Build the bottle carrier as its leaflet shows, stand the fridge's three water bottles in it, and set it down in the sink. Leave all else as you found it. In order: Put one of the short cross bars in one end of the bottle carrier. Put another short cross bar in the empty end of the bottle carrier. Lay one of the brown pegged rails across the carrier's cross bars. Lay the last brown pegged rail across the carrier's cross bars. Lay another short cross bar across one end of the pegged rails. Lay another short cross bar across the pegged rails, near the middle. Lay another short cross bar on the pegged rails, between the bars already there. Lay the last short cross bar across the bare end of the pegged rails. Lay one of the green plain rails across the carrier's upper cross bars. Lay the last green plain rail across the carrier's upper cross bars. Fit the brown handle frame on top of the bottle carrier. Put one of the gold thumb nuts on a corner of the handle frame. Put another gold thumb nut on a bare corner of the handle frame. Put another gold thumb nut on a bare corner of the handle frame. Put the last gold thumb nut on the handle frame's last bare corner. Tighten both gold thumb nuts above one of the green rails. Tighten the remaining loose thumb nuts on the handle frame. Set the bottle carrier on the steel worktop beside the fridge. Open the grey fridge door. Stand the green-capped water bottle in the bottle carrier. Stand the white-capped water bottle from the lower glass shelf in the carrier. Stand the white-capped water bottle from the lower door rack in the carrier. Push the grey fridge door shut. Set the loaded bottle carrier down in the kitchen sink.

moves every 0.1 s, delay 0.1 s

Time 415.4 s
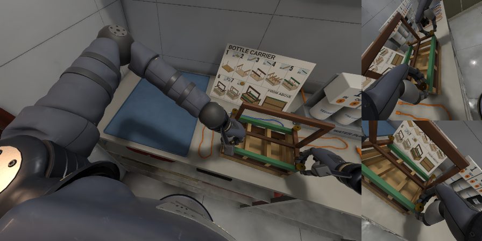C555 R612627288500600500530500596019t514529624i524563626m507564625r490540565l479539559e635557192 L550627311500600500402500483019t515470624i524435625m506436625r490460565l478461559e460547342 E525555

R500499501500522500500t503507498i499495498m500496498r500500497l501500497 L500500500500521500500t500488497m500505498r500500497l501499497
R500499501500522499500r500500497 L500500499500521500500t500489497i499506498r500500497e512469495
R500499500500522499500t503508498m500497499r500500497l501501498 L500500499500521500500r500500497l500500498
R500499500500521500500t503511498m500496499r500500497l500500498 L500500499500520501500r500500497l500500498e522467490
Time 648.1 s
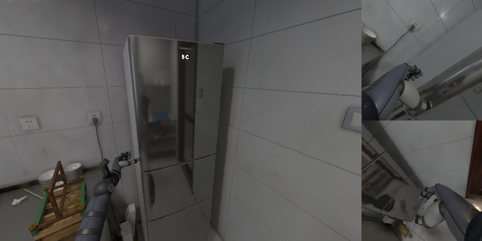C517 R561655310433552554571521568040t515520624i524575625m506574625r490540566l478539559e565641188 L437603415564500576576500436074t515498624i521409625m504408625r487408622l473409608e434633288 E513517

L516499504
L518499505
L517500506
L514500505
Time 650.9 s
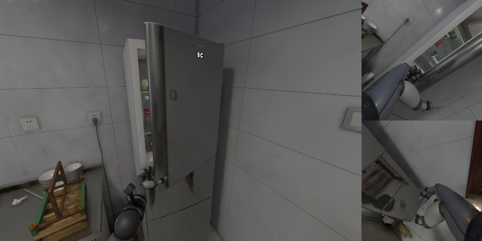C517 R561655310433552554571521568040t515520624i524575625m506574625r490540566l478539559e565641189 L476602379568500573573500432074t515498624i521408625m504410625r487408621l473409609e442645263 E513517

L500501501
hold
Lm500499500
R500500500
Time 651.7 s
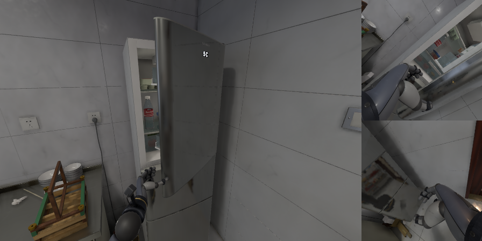C517 R561655310433552554571521567040t515520624i524575625m506574625r490540566l478539559e566641188 L479603377569501572572500431075t515498624i521408625m504408625r487408621l473409609e441645261 E513517

L535499469500502500500e493502491
L536499471500502500500e493500495
L538499472500503499500m500506500e494499500
L540499473m500508500e494498506
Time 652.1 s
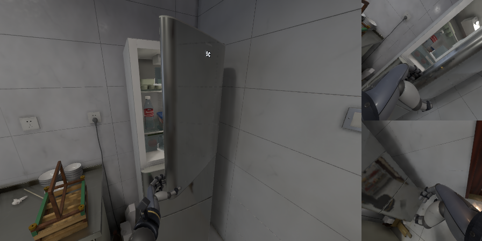C517 R561655310433552554571521568040t515520624i524575625m506574625r490540566l478539559e566641188 L493602365570500571571500430077t515498624i521408625m504403625r487408621l473409609e439646258 E513517

L540500475501502500500m500506500e495498513
L540500477501502500500m500504500e498496518
L539501479500503500500m500501500e508498514
L539500481m500498500e521501505
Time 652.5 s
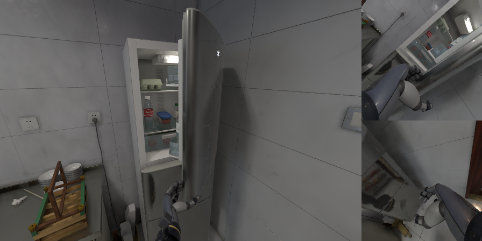C517 R561655310433552554571521568040t515520624i524575625m506574625r490540566l478539559e565641188 L510602354572499569569500428074t515498624i521408625m504411625r487408621l473409609e438645262 E513517

L541500482500502500500e531503498
L543499483500502500500e534502496
L543500484500502501500e534500496
L544500486500503501500e531497501
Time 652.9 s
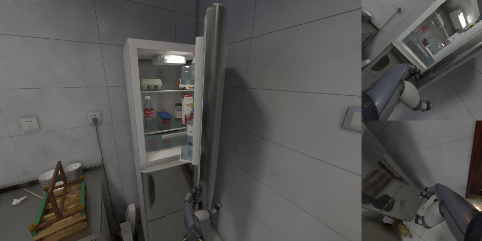C517 R561655310433552554571521567040t515520624i524575625m506574625r490540566l478539559e565641188 L528602347574500568568500426076t515498624i521406625m504409625r487408621l473409608e449645263 E513517

L544499489i500503500e524493517
L544499491500502500500e519489532
L544500492500502500500e518485539
L544501494e521482537
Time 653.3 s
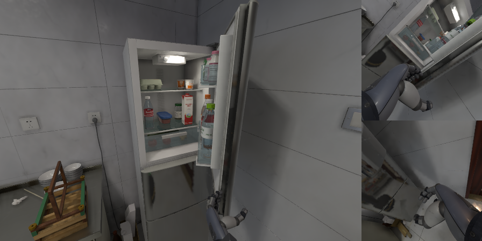C517 R561655310433552554571521568040t515520624i524575625m506574625r490540566l478539559e565641188 L546602342575500566566500425074t515498624i521409625m504408625r487408621l473409608e460643269 E513517

L544500495500502500500i500499500e525480532
L541500497e524479528
L536500498499502500500e522478526
L530499499499502500500e519479523
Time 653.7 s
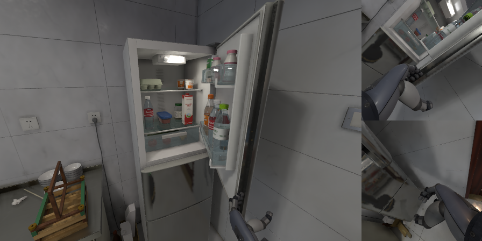C517 R561655310433552554571521567040t515520624i524575625m506574625r490540566l478539559e565641188 L564602340577499564564500423075t515498624i521408625m504408625r487408621l473409608e470635283 E513517

L523500501e515482518
L516500500e511486513
L510500500500501500500e506490510
L505499499e503494506
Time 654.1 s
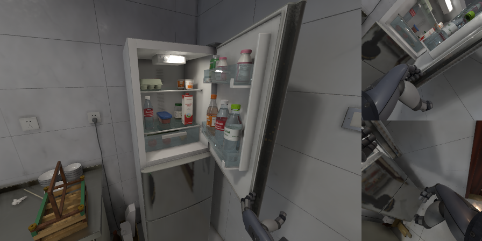C517 R561655310433552554571521567040t515520624i524575625m506574625r490540566l478539559e565641188 L574602340577500563563500423075t515498624i521408625m504408625r487408621l473409608e477627291 E513517

L502500500
hold
hold
hold
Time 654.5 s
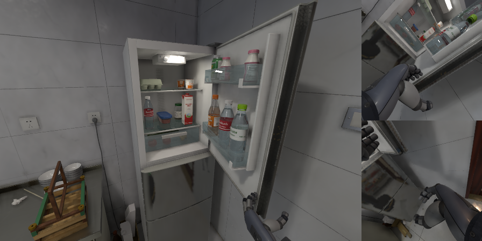C517 R561655310433552554571521568040t515520624i524575625m506574625r490540566l478539559e565641188 L575602340578500563563500422075t515498624i521408625m504408625r487408621l473409608e478625292 E513517

hold
L491499499t500497500i500504500m500503500r500503500l499503501e491498507
L480499498t500495500i500506500m500505500r500506500l499505501e481499512
L467500499t500495500i500506500m500505500l499504500e470506507
